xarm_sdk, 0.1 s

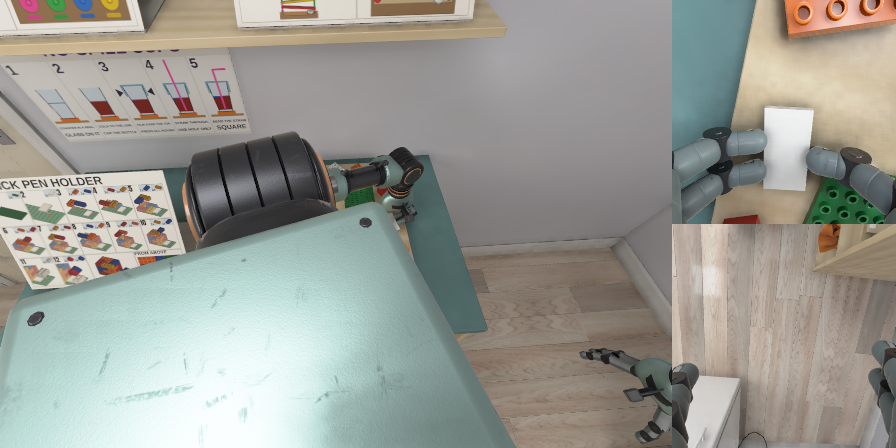R 623 -42 885, -1 4 -100, 11 99 4, 126, tips 0 -75 146, 12 74 147, -12 74 147. L 407 515 816, 2 0 -100, -100 4 -2, 25, tips 0 23 129, 12 -19 130, -12 -19 130. Base. Head 71 55. Camera 78 70 1581, 18 53 -82, 94 -33 0
right.set_servo_cartesian([622.7, -42.4, 885.4, 177.9, -0.7, 174.0])
right.set_gripper_position(850)
right.move_thumb(0.0, -74.9, 145.6)
right.move_index(11.5, 73.7, 146.7)
right.move_middle(-11.5, 73.7, 146.7)
left.set_servo_cartesian([407.3, 515.1, 816.3, -178.6, 0.1, -92.1])
left.set_gripper_position(171)
left.move_thumb(0.0, 23.4, 129.1)
left.move_index(11.5, -19.2, 130.3)
left.move_middle(-11.5, -19.1, 130.1)
base.move(0.0, 0.0, 0.0)
head.move(70.8, 55.5)

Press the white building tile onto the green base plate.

right.set_servo_cartesian([622.6, -42.4, 885.6, 177.9, -0.7, 173.9])
right.move_index(11.5, 73.6, 146.8)
right.move_middle(-11.5, 73.6, 146.8)
left.set_servo_cartesian([407.4, 516.3, 831.8, -178.7, 0.0, -91.6])
left.set_gripper_position(71)
left.move_thumb(0.0, 18.4, 127.1)
left.move_index(11.5, -16.9, 129.5)
left.move_middle(-11.5, -15.1, 129.1)
